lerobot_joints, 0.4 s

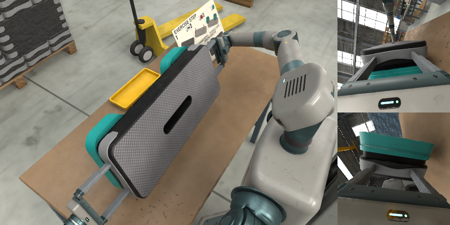R joints 69 75 -95 63 2 103 -1, 495 -496 198, 0 100 1, -42 1 -91, 128. L joints 26 55 -29 100 150 -71 30, 507 207 198, -10 -99 4, -41 1 -91, 128. Torso joints 672. Base. Camera 117 503 1064, 34 -56 -75, -86 -51 -1
{"right_j1.pos": 69.3, "right_j2.pos": 75.3, "right_j3.pos": -94.7, "right_j4.pos": 62.5, "right_j5.pos": 1.5, "right_j6.pos": 103.2, "right_j7.pos": -0.5, "right_grip.pos": 100, "left_j1.pos": 26.5, "left_j2.pos": 54.9, "left_j3.pos": -29.4, "left_j4.pos": 99.8, "left_j5.pos": 149.8, "left_j6.pos": -70.9, "left_j7.pos": 30.3, "left_grip.pos": 100, "t1.pos": 672.0, "forward.pos": 0.0, "left.pos": 0.0, "turn_left.pos": 0.0}

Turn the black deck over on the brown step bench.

{"right_j1.pos": 72.0, "right_j2.pos": 76.7, "right_j3.pos": -97.3, "right_j4.pos": 68.0, "right_j5.pos": 1.9, "right_j6.pos": 99.2, "right_j7.pos": 18.9, "right_grip.pos": 100, "left_j1.pos": 24.4, "left_j2.pos": 54.6, "left_j3.pos": -28.5, "left_j4.pos": 103.9, "left_j5.pos": 149.5, "left_j6.pos": -66.3, "left_j7.pos": 50.5, "left_grip.pos": 100, "t1.pos": 672.8, "forward.pos": -0.2, "left.pos": -0.1, "turn_left.pos": 0.0}
